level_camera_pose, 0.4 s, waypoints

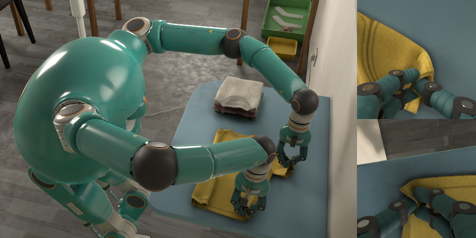R 183 952 702, -5 100 1, -93 -5 37, 0, tips 0 -8 146, 12 5 147, -12 4 146. L 331 945 874, -2 100 1, 93 2 -37, 0, tips 0 5 146, 12 -4 147, -12 -3 147. Base. Camera 976, 0 66 75, 100 0 0
R546738426495600501407495537000t500500500i500500500m500500500 L583736468498600501593502463000t500500500i500500500m500500500 B500500500

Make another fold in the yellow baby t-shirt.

R545735426501600499407501537000t500526484i500478488m500482490 L580730469503600499593497463000t500474484i500520489m500520489
